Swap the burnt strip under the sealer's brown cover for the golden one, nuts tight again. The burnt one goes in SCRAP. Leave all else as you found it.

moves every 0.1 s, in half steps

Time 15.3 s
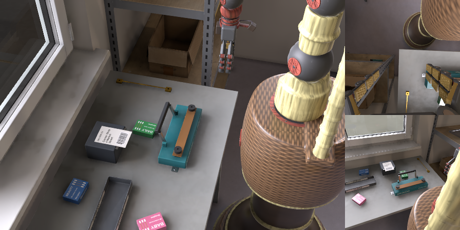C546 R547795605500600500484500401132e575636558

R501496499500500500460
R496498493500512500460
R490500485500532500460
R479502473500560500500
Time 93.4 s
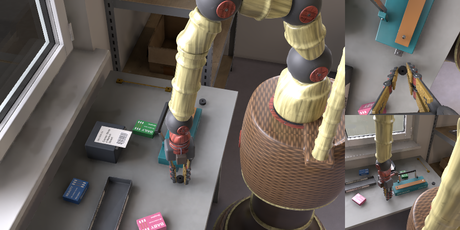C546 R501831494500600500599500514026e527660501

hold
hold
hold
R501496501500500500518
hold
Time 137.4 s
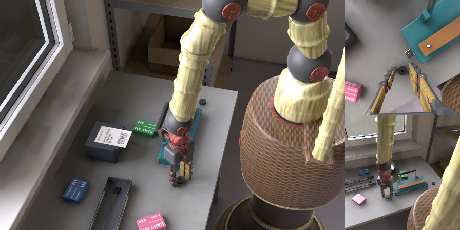C546 R501832494500600500572500569043e530662502

hold
hold
hold
hold
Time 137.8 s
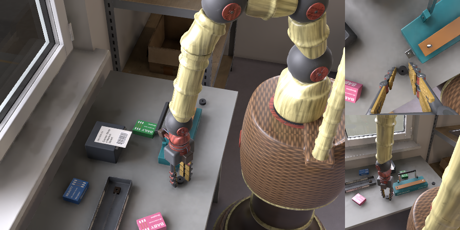C546 R501832494500600500572500569035e530662502

hold
hold
hold
hold
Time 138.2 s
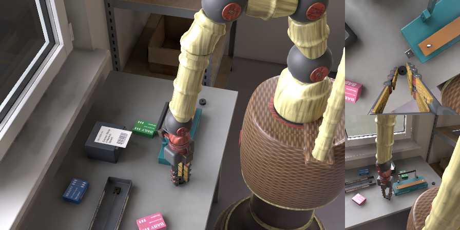C546 R501832494500600500572500569026e530662502

R501490501
R503480503
R501458507500490500500
R502434518500474500500
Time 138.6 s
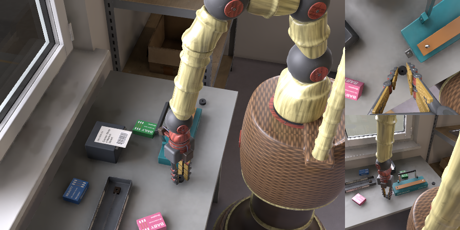C546 R501828494500600500571500571026e532659503

R498414540499458501500
R498410568500448500500
R497428586500446500500
R494454589501452499500
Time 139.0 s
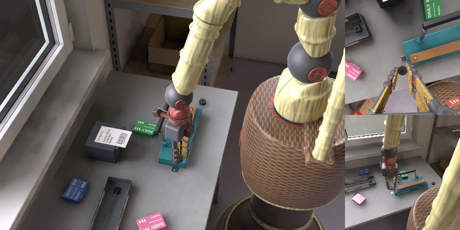C546 R500812505499600499544501590026e543647512

R495488574501462499500
R496514550501470499500
R500526528503480500500
R502522513503490500500
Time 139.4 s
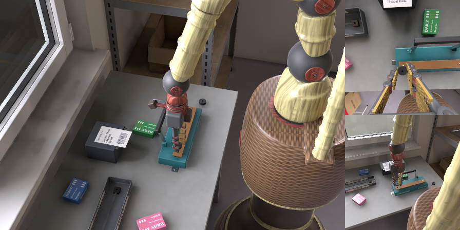C546 R499813516500600500524500597026e541648518

R501510504
R501504501
R501502501499500501500
hold
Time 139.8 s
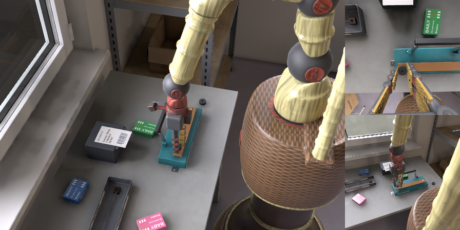C546 R499815517500600500522500597026e539649518

hold
hold
hold
R504498501
hold
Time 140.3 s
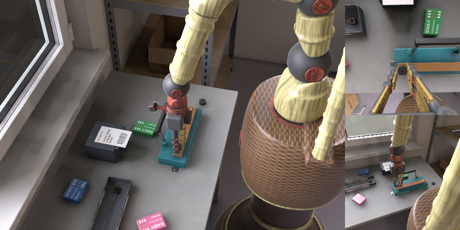C546 R499816517500600500522500597026e539649518

R504502501
R503506503
R503508503
R501508501
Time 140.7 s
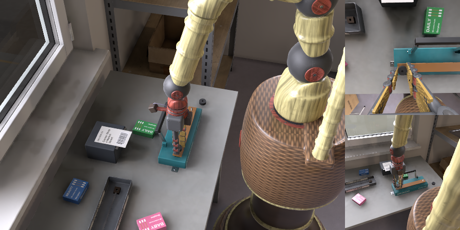C546 R499817517500600500522500597026e538650518

R501506501
R503506500
R501502501
R501496501
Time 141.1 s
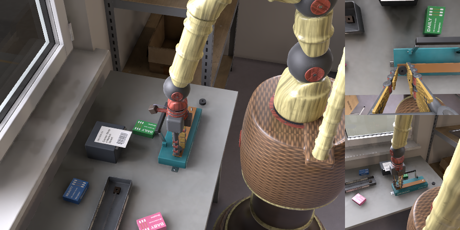C546 R499818517500600500522500597026e537651518

hold
hold
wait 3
R501496501500522500500
R501496501500548500500
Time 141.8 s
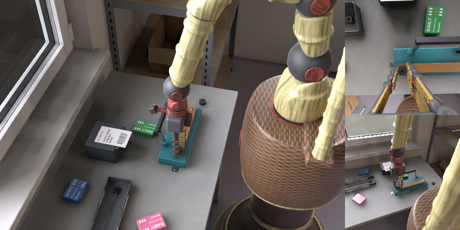C546 R499818517500600500527500596026e537651518

R503496503500580500500
R503496503500604500500
R503498503500616500500
R503498503501618499500
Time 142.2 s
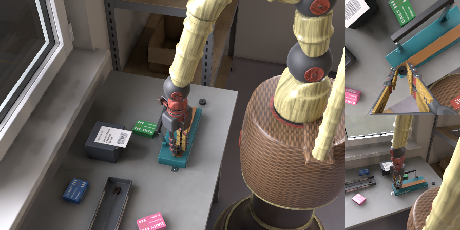C546 R499818517500600500580500561026e537651519

R503498503501620499500
R503498503501620499500
R503498503500620500500
R504498501500620500500
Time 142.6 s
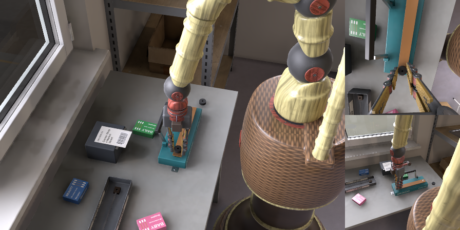C546 R499818517500600500599500483026e537651519

R504498501501620499500
R503498500501620499500
R503498500501620499500
R504498501500618500500
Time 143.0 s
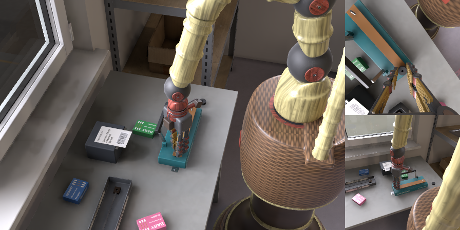C546 R499818517500600500554500416026e537651518

R503498500500618500500
R503498500500620500500
R503498500500620500500
R503498500500620500500
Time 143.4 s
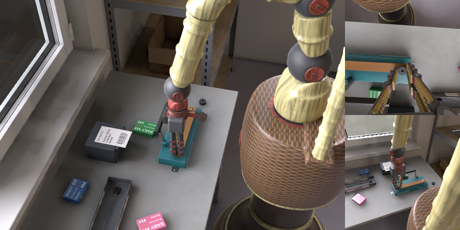C546 R500818517500600500475500403026e537651518

R503498500500620500500
R501498501500620500500
R501498501500620500500
R501498501500620500500
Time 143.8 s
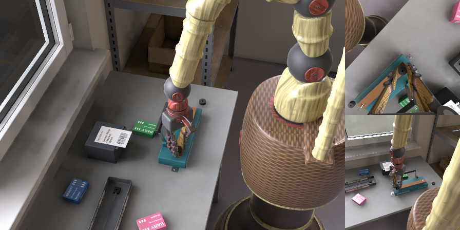C546 R499819517500600500412500452026e536651518

R501498501500620500500
R501498501500620500500
R501498501500620500500
R501498501500618500500
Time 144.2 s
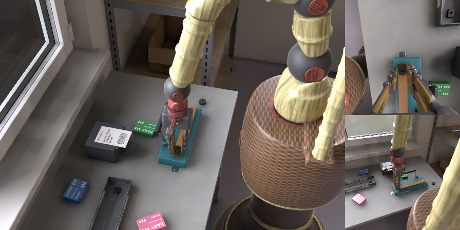C546 R499819517500600500405500533026e536651518

R501498501500618500500
R501498501500616500500
R501498501500596500500
R501498501500570500500
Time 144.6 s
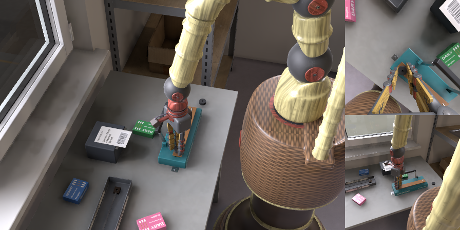C546 R499819517500600500454500589026e536651518

R501498501500540500500
hold
hold
hold
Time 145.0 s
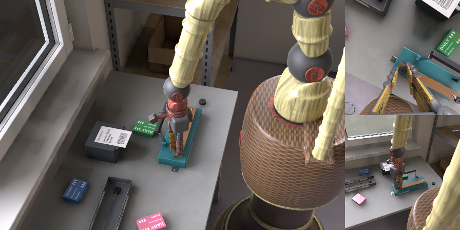C546 R499819517500600500471500596026e536651518

R501498501500496500510
R501498501500490500509
R501498501500474500500
R503498500500450500500
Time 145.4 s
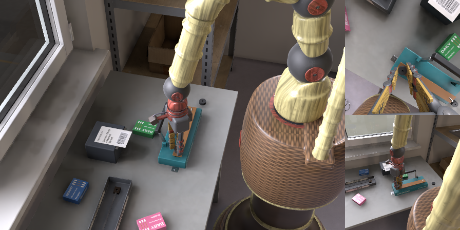C546 R499819517500600500459500591026e536651518

R504498501500418500500
R504498501500390500500
R503498503500376500500
R503496503500370500500
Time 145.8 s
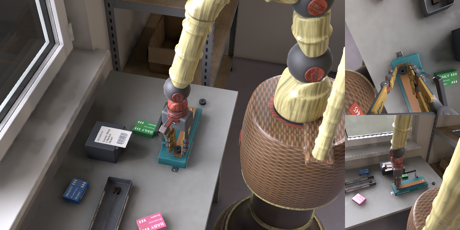C546 R499819517500600500408500539035e536651518

R503496503500370500500
R501496501497372500500
R503498500499372499500
R503498503500372500500
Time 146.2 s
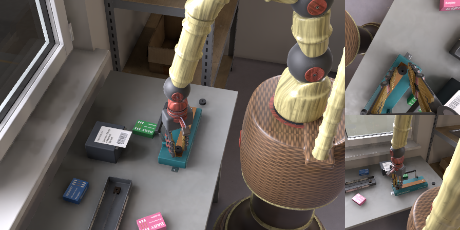C546 R499819517500600500412500453035e536651518

R503498503500370500500
R501496501499370501500
R501496501500370500500
R501496501500372500500
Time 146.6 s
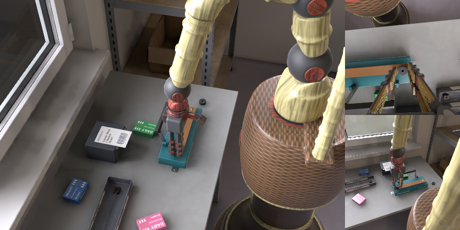C546 R500819517500600500481500402035e536651518

R501498501500372500500
R501498501499372499500
R501498501500372500500
R501496501499372501500
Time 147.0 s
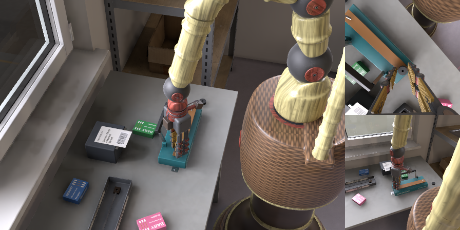C546 R499819517500600500564500423035e535651518

R501496501499370501500
R501496501500370500500
R500498500500370500500
R503498500500372500500
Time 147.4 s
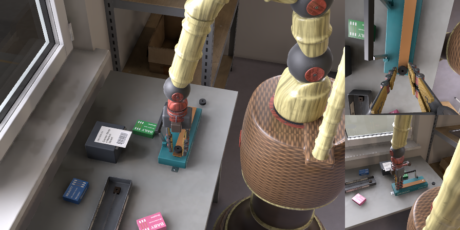C546 R499819517500600500600500502035e535651518

R501498501500372500500
R503496500500376500500
R503496500500398500500
R503496500499428501500
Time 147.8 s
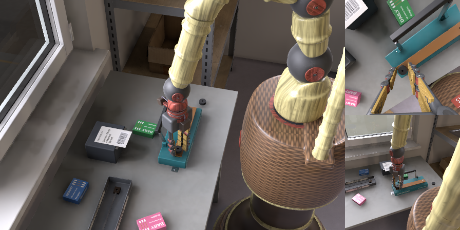C546 R499819517500600501571500571035e535651518

R501498501499462501500
R501498501500486500500
Re511508503
R501496501500500500500
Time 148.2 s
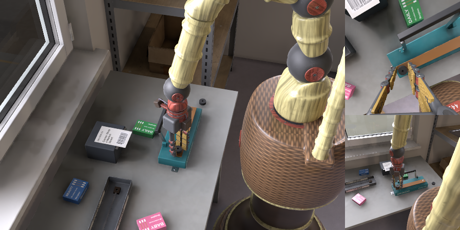C546 R499819517500600500562500578035e535651518

hold
hold
hold
R501498501500504500487
R501498501500508500500
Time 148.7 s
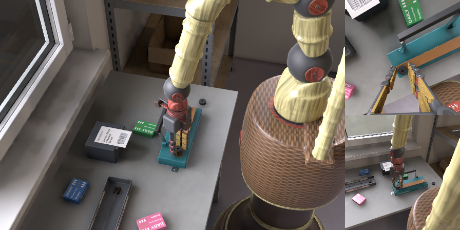C546 R499819517500600500563500578035e536651518

R501496501500526500500
R501496501500550500500
R503496503500584500500
R503498503500610500500
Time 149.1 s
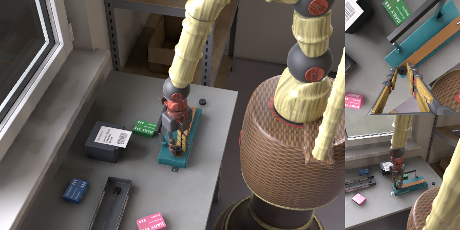C546 R499819517500600500584500554026e536651518

R503498503500624500500
R503498503500628500500
R503498503500628500500
R503498503500628500500
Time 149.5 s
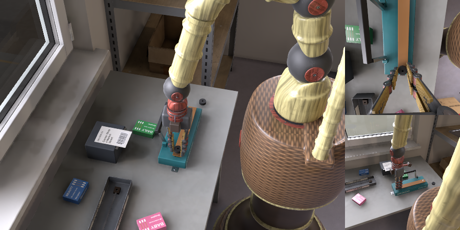C546 R499819517500600500595500470026e536651518

R503498503500630500500
R503498503501630499500
R503498503501630499500
R503498503500628500500
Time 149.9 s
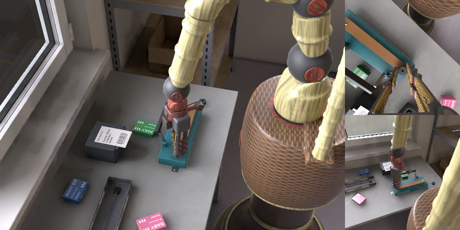C546 R499819517500600500537500407026e535651518

R503498503501628501500
R503498503501628501500
R501498501500630500500
R501498501500630500500
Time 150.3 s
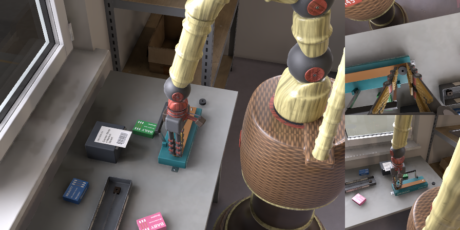C546 R499819517500600500451500413026e535651518

R501498501500630500500
R501498501500628500500
R501498501500628500500
R501498501501628499500
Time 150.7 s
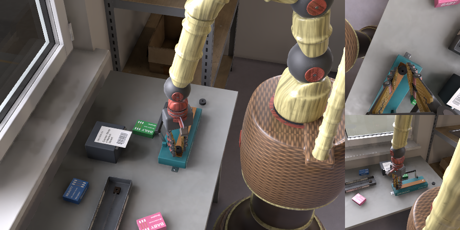C546 R499819517500600500402500482026e535651518

R501498501501630499500
R501498501501630499500
R501498501500630500500
R501498501500624500500
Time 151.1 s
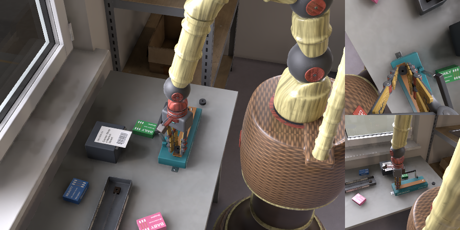C546 R499819517500600500425500566026e535651518

R501498501500602500500
R501498501500572500500
R501498501500540500500
hold
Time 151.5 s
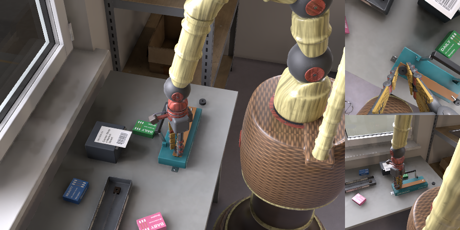C546 R499819517500600500469500595026e535651518

hold
hold
R503498503500496500510
R503498503500490500508
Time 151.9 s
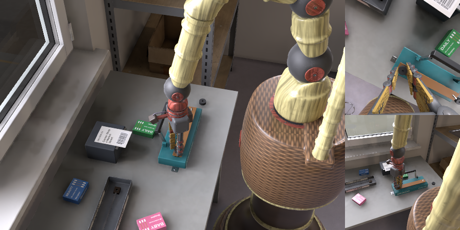C546 R499819517500600500469500595026e535651518

R503498503500474500500
R503498503500452500500
R503498503500418500500
R501496501500390500500
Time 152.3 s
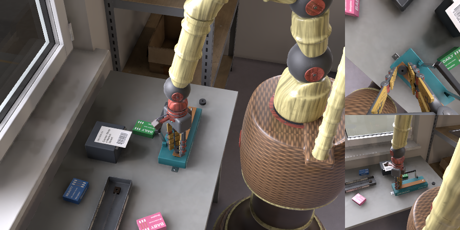C546 R499819517500600500434500575034e535651518

R503496500500374500500
R503496500500370500500
R501498501500370500500
R501498501499372501500
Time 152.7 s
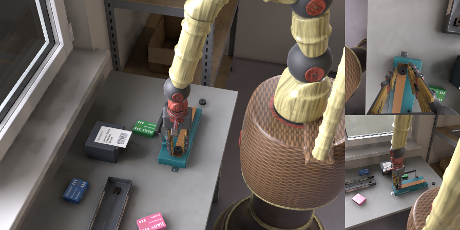C546 R499819517500600500400500495034e535651518

R501498501499372501500
R503496503500372500500
R503496503500370500500
R501496501500370500500
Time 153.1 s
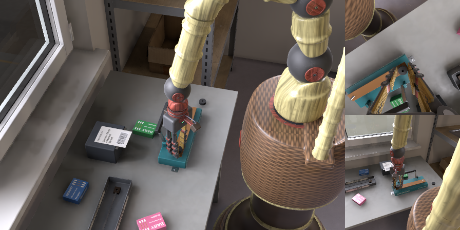C546 R500819517500600500441500420034e535651518

R501498501499372499500
R500498503500372500500
R500498503500372500500
R501496501500370500500
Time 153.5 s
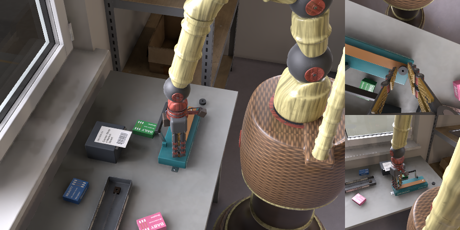C546 R499819517500600500525500403034e535651518

R503496500500372500500
R503496500499372501500
R501498501499372501500
R501498501500370500500
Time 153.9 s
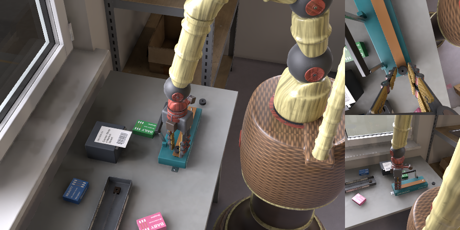C546 R499819517499600500591500458034e535651518

R501498501500370500500
R503496500500370500500
R501496501500372500500
R503496500500376500500
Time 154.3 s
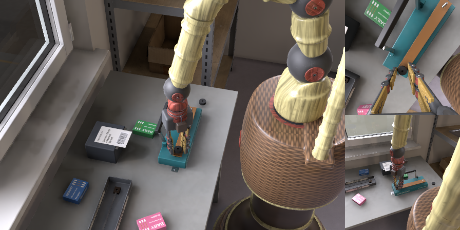C546 R499819517500600500590500544034e535651518

R501498501500398500500
R501498501500428500500
R501498501499462501500
hold
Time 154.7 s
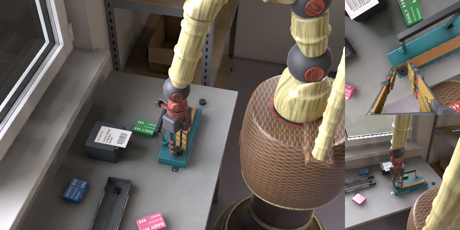C546 R499819517500600500562500578034e534651518

R504496501500498500500
hold
hold
hold
R501498501500502500487
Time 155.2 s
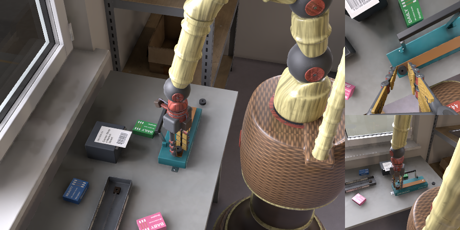C546 R499819517500600500562500578034e534651518

R501496501500508500500
R501496501500526500500
R501496501499550501500
R501498501500584500500
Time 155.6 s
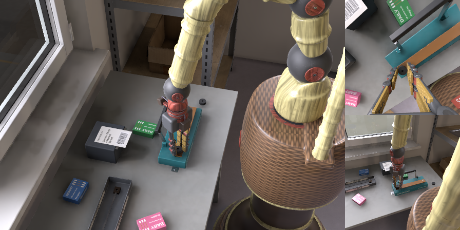C546 R499819517500600500579500561026e535651518

R501498501500610500500
R503498503500624500500
R503498503500628500500
R503498503500630500500
